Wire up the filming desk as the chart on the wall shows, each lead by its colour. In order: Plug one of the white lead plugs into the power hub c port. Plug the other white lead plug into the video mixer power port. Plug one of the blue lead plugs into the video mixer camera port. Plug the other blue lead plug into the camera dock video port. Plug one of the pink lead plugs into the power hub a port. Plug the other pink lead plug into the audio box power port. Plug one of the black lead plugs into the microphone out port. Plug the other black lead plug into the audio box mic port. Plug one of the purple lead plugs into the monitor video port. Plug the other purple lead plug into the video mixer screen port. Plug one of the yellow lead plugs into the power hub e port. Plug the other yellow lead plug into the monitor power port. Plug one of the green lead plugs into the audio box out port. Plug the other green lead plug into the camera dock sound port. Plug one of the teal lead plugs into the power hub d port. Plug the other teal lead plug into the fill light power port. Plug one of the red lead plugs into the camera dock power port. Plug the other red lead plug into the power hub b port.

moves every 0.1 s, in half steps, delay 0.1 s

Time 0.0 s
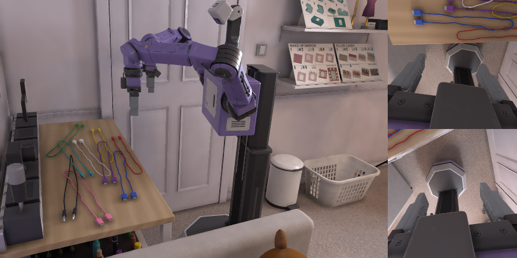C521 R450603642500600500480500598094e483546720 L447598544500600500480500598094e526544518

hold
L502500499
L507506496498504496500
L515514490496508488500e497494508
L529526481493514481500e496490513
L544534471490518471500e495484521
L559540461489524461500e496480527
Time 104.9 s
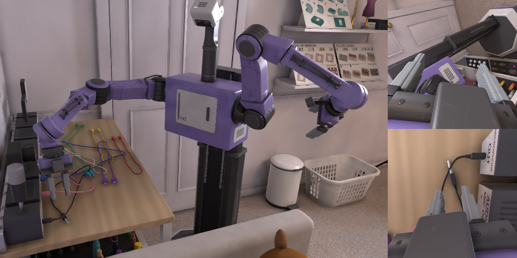C521 R399653477519594473418500443041e405590574 L607595524482567572479569430094e547527519

R521574485501482502500
R520570486
R516556487500492500500
R510536493
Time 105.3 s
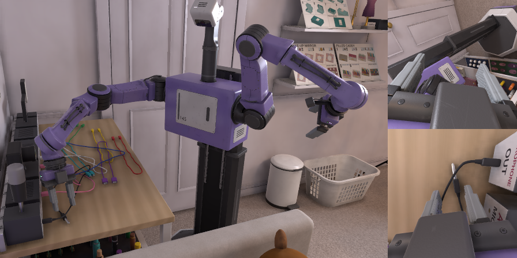C521 R402663475521595476423501436043e408595569 L607595524482567572479569430094e547527519

hold
hold
hold
hold
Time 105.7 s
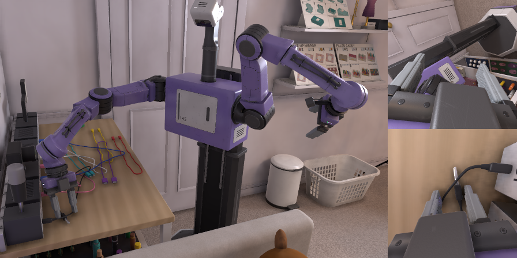C521 R403667474521595476425501434043e409597568 L607595524482567572479569430094e547527519

R500500500500500500460
R500500500500500500460
R500500500500500500462
hold
hold
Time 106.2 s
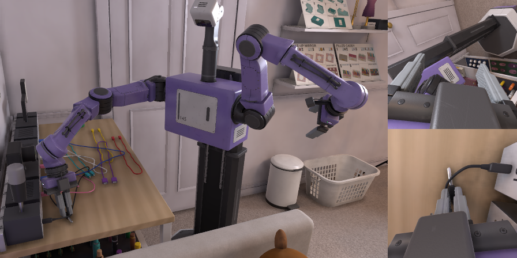C521 R403667474521595476425501434010e409597568 L607595524482567572479569430094e547527519

hold
R500492500
R500474500498500501500
R500460500498508501500
R497452499498520501500e484472517
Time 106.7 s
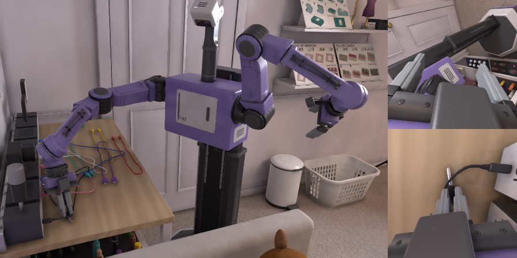C521 R403666474521595476425501434010e409597568 L607595524482567572479569430094e547527519

R497458499500534500500e485472519
R497468499500544500500
R497478499500550500500
R496484500500554500500
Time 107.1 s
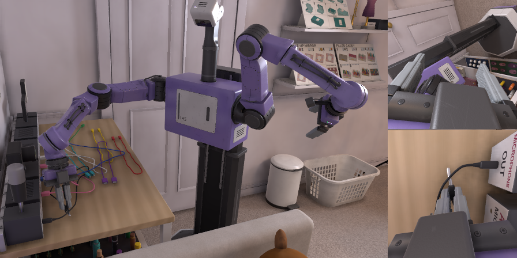C521 R403660474518595473417500445010e407593570 L607595524482567572479569430094e547527519

R496486500500554500500
R496486500500556500500
R496486502498556501500
R496486502498556501500e498468510
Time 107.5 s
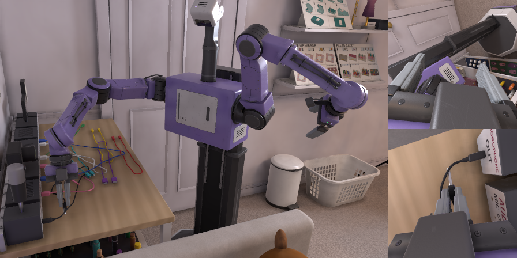C521 R402658474509595470405500470010e406587573 L607595524482567572479569430094e547527519

R496486504498556501500
R496486504499556498500
R496488504499556498500
R496488506500554500500
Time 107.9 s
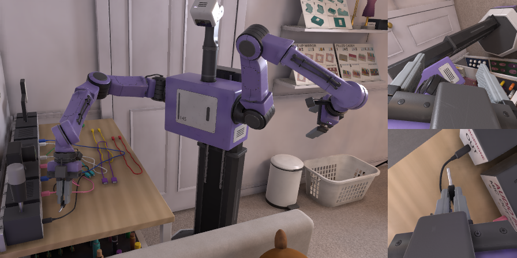C521 R401656475500595467400499499010e405582574 L607595524482567572479569430094e547527519

R497490508500554500500
R496490511500554500500e513466495
R496492513500556500500e513470495
R496494513500556500500
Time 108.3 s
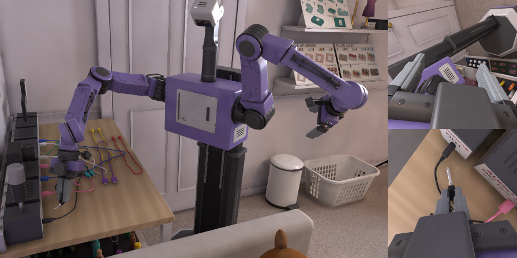C521 R401654476491595469404500526010e407577573 L607595524482567572479569430094e547527519

R496498515500556500500
R494500514500556500500
R494504514500556500500
R493506513500556500500
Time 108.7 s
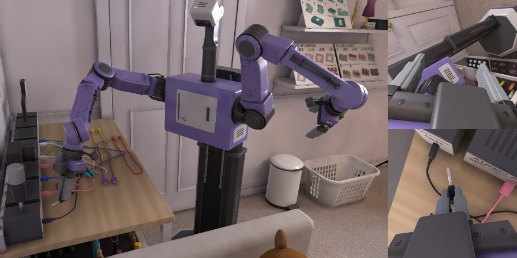C521 R400654478483595472415500553010e410573572 L607595524482567572479569430094e547527519

R494508510501556502500e525488478
R493508508501556502500
R492512506501556502500
R489514505498556501500
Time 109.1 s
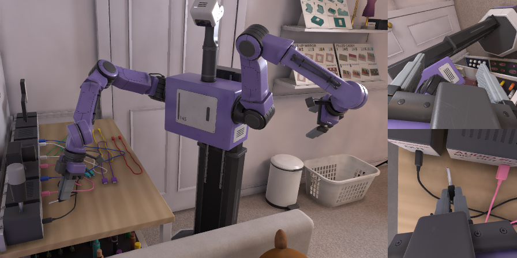C521 R399655479475594479434499575010e414570569 L607595524482567572479569430094e547527519

R488520504498548501500
R484528499498534501500
R483530497500520500500
hold
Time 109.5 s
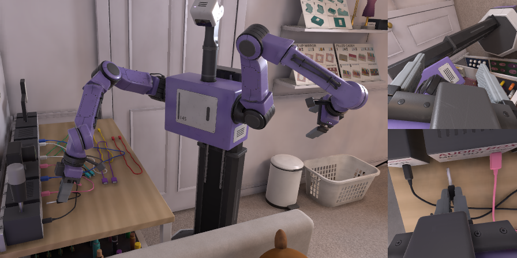C521 R398657480470594485456500590010e417571564 L607595524482567572479569430094e547527519

R492512497
hold
hold
hold
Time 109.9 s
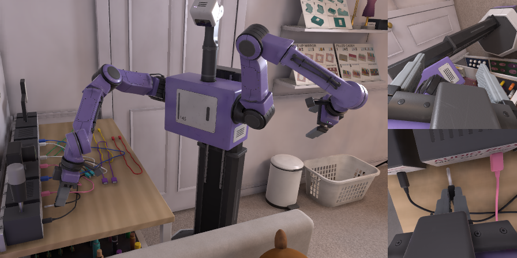C521 R396660479469594487459499591010e418573563 L607595524482567572479569430094e547527519

hold
R496500497500500496500
R491498496501500493500
R486498494503500492500
R483498493
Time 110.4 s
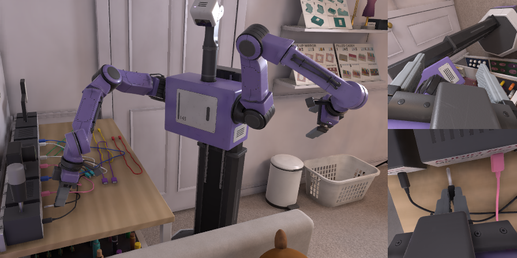C521 R396660479471595487459500591010e418574563 L607595524482567572479569430094e547527519

R482500491501500497500
R482500491
R485500492
hold
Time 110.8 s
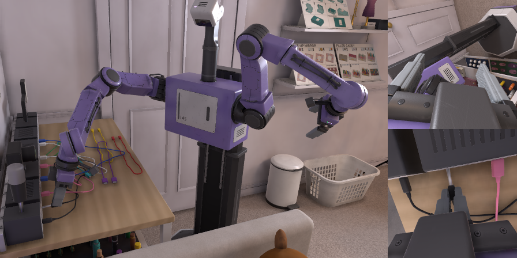C521 R394660478473596488459500591010e418576562 L607595524482567572479568430094e547527519

hold
hold
hold
R488502495
R479500490
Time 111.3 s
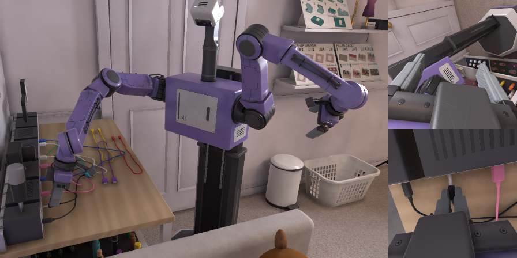C521 R392660478473595488459500591011e418577562 L607595524482567572479569430094e547527519

R470500486
R465500484
hold
hold
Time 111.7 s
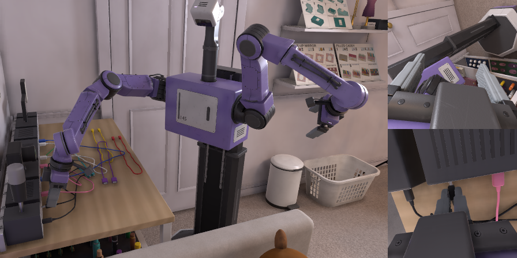C521 R390659477474596489459500591011e418580561 L607595524482568572479568430094e547527519

hold
R477502489
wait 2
R468504485
R460506482
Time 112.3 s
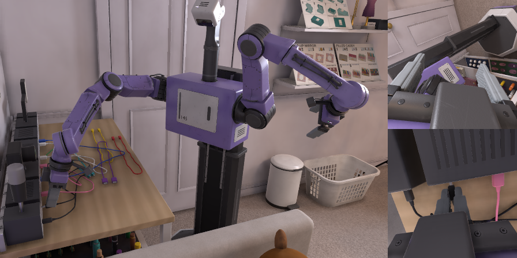C521 R390659477474596489459500591011e419581560 L608595525482568571479568430094e547527519

hold
R462506483
hold
hold
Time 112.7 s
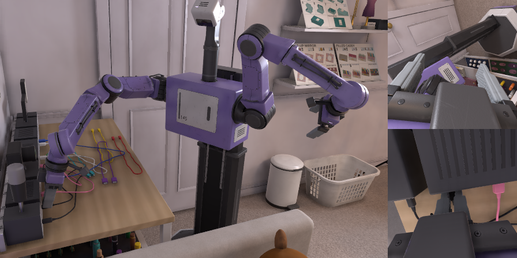C521 R387660475474596489459500591011e419583559 L608595525482568572479568430094e547527519

R490502494
R499500498e490488512
R500500500
hold
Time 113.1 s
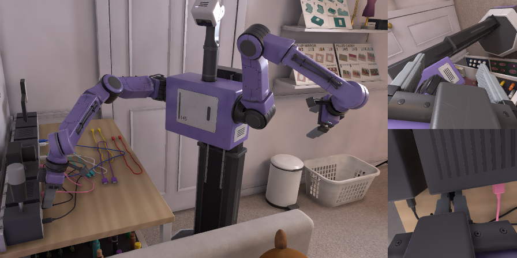C521 R387660475474596489459500591011e419583559 L607595525482568572479568430094e547527519

hold
hold
hold
hold
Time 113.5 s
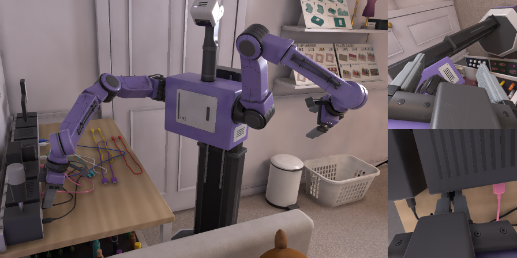C521 R387660475473596488459500591011e418582560 L607595524482567572479569430094e547527519

R500498500500500500518
hold
hold
hold
R503492501
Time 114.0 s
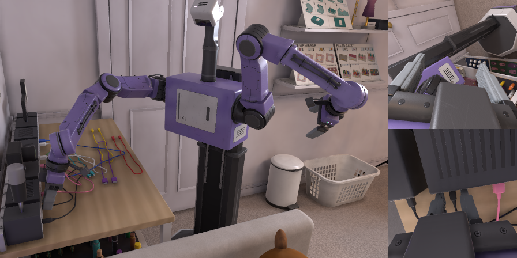C521 R387660475473596488459500591029e418582561 L607595524482567572479569430094e547527519

R506478504
R513456509500498500500
R522434518500496500500
R530426532498488501500
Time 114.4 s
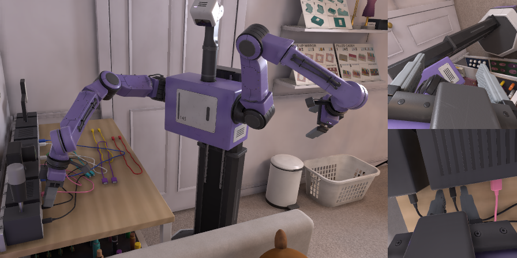C521 R388656476473596488459500591029e418580561 L607595524482567572479569430094e547527519

R533434548499474503500
R532450560499462503500e459432579
R532470567499452503500
R531484565499448503500
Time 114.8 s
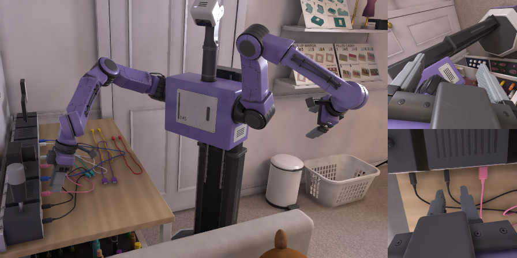C521 R393647482473595484448500585029e414568569 L607595524482567572479569430094e547527519

R529494566499446503500
R531498565499446503500
R529500566498448501500
R529500566496448502500e458500586
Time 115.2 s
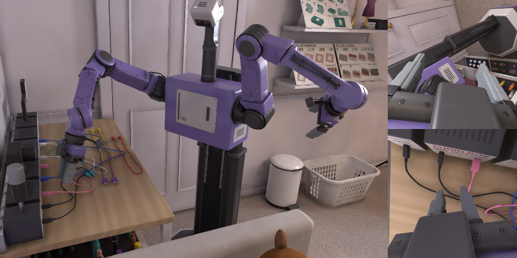C521 R397645492477594476427500568029e408563582 L607595524482567572479569430094e547527519

R529502566496448502500
R528500564496448502500
R529500566498446501500
R529500566498448501500
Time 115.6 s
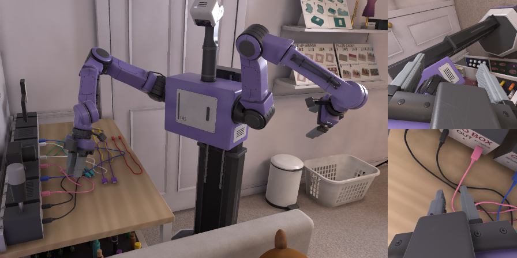C521 R402645502484594469411500546029e402563595 L607595524482567572479569430094e547527519

R531500565498446501500
R531502565496448500500e474534590
R529502566496448500500e476540590
R530504568496448500500e481544590
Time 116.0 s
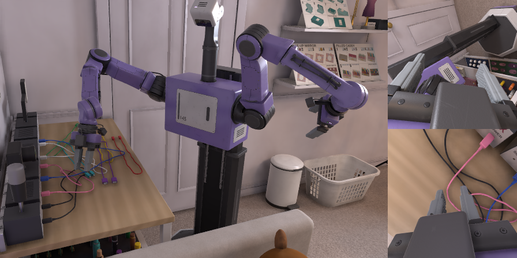C521 R406645512493593464402500520029e398565608 L607595524482567572479569430094e547527519

R530508568497448499500e486546583
R530512568497448499500
R529516566497448499500
R529520566497448499500
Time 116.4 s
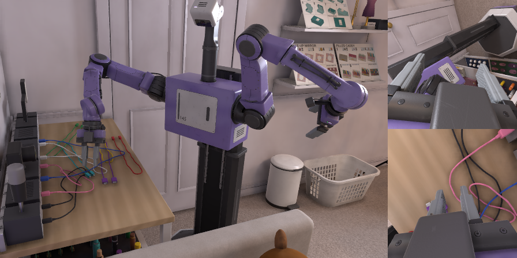C521 R410646522503592461400500493029e395572621 L607595524482567572479569430094e547527519

R530524568497448499500
R529526566497454499500
R528528564497464499500
R522524552497476499500
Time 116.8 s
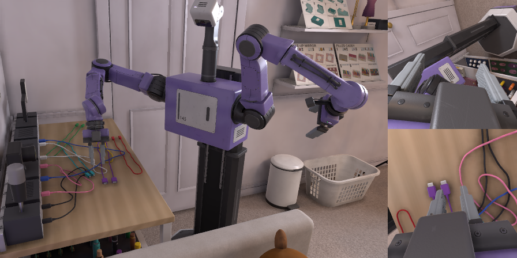C521 R415650532513592462405500468029e395579632 L607595524482567572479569430094e547527519

R514516533
hold
hold
hold
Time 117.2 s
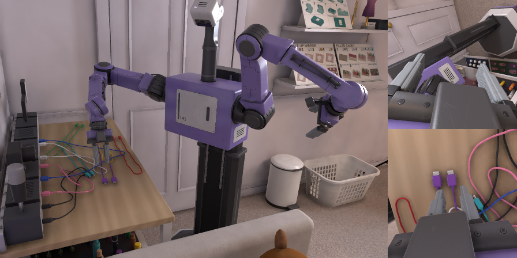C521 R417652537516591462408500460029e396584639 L607595524482567572479569430094e547527519

hold
hold
R503522492505500502500
R507544483508502503500
R512566474511502504500
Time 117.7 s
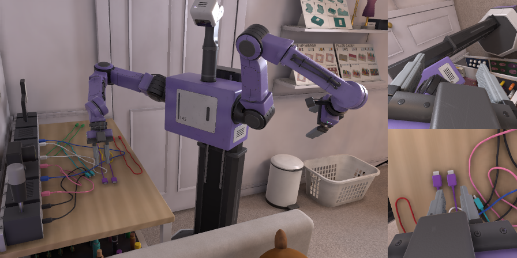C521 R417653537516591462408500460029e396584639 L607595524482567572479569430094e547527519

R512572470511502504500e484482420
R512566474
R508554480
R505534488
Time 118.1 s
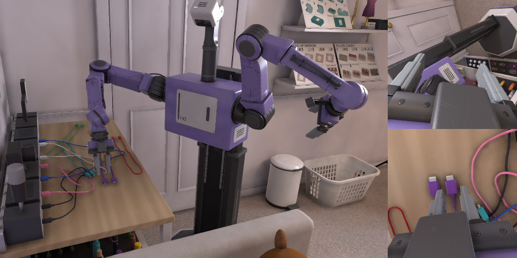C521 R418662533514594468408501461029e393581627 L607595524482567572479569430094e547527519

hold
hold
hold
hold
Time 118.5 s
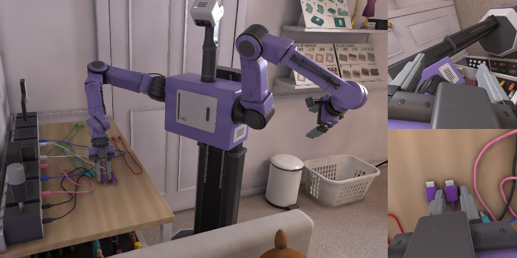C521 R419667532514594468408501461029e393581623 L607595524482567572479569430094e547527519

R500500500500500500471
hold
hold
hold
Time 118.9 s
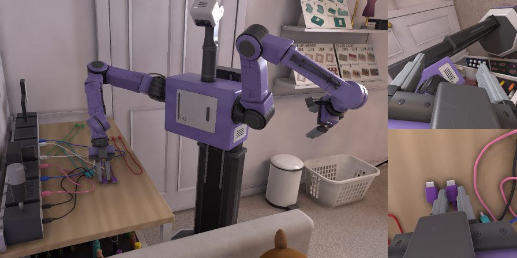C521 R419667531514594468408501461019e393581623 L607595524482567572479569430094e547527519

R500498500
R496482504
R491462509499500503500
R484432517499502503500
R477412525500506500500
R463400541500516500500
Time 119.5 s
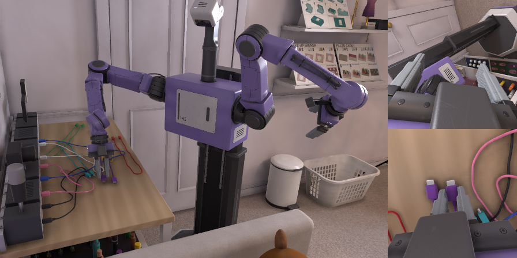C521 R418663532513594468408500462019e393580626 L607595524482567572479569430094e547527519

R445402559500526500500
R425426583500536500500
R411454599499542498500
R401480610499548498500
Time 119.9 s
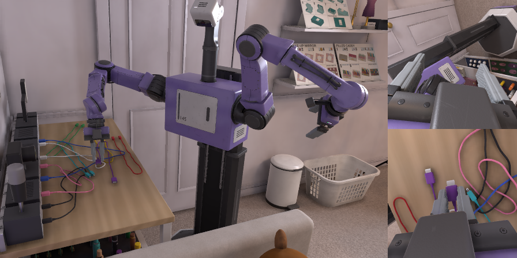C521 R411648540509594466404499471019e397583641 L607595524482567572479569430094e547527519

R397494615499550498500e572632612
R395500616500552500500e579620594
R393502617501552502500e581600576
R390502620501552502500e581588562
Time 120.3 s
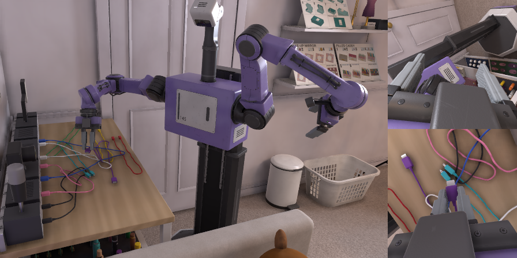C521 R396645556502593463400500495019e406603659 L607595524482567572479569430094e547527519

R390502620501552502500e574572550
R391502622500554500500e567558540
R391502622500554500500e559544533
R391502622500554500500e551534526
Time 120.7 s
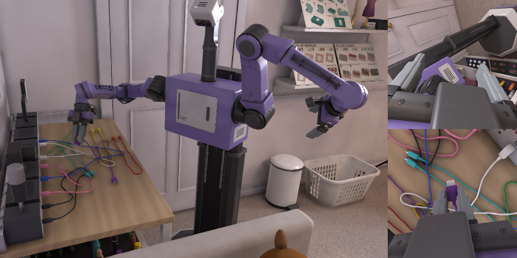C521 R380645573492593463402500521019e418615667 L607595524482567572479569430094e547527519

R391500622501552502500e541526520
R391500622501552502500e531518513
R392500624501552502500e525516510
R391500622501554502500e516510505
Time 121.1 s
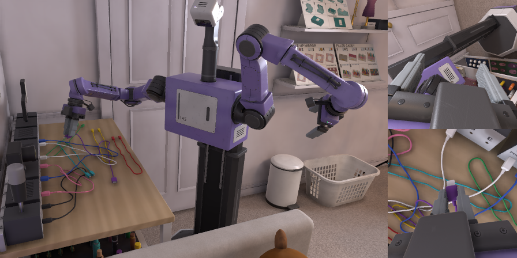C521 R365645590483592466411500546019e425620671 L607595524482567572479569430094e547527519

R392500624501554502500e508506503
R393500621501554502500
R394500623499552503500
R394500623499552503500e487492496
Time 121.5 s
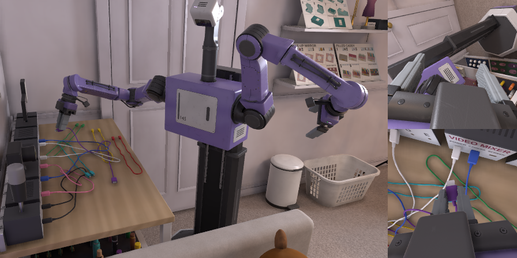C521 R349645608474592472427500568019e427621672 L607595524482567572479569430094e547527519

R393502621499550503500e479490490
R396514613501546502500e475490486
R402530599501540502500e471490483
R420552572501530502500
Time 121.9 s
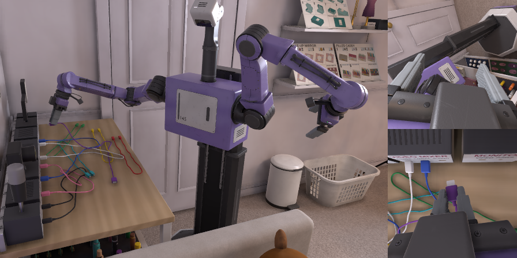C521 R333646626467592479446501584019e424620670 L607595524482567572479569430094e547527519

R439566544501522502500
R461568520
R474560506
R487540500
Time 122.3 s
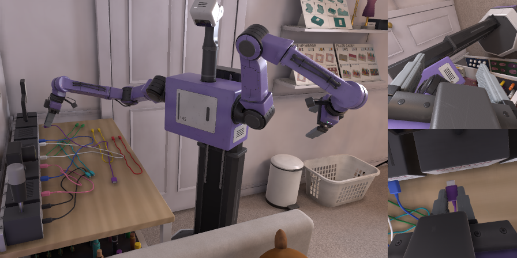C521 R322654635465592483458500591019e421619668 L607595524482567572479569430094e547527519

R493522499
hold
hold
hold
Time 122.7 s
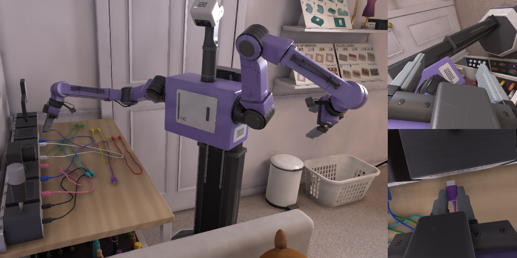C521 R321659635464592484459500591019e420619668 L607595524482567572479569430094e547527519

R494500496
R490500494
R485500492499500503500
R484500490
R482500491
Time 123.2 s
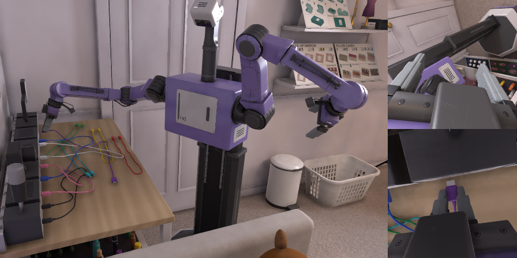C521 R320659634464592484459500591019e419618667 L607595524482567572479569430094e547527519

R482500491
R486500494
hold
hold
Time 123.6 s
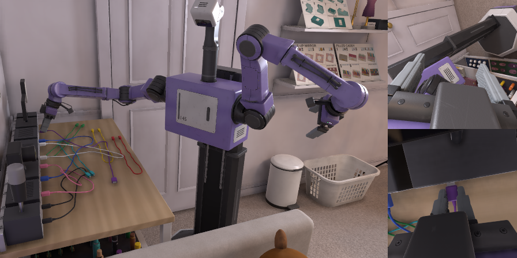C521 R318660633464592484459500591019e417617666 L607595524482567572479568430094e547527519

hold
R486502494
R480502492
R477504489e485496488
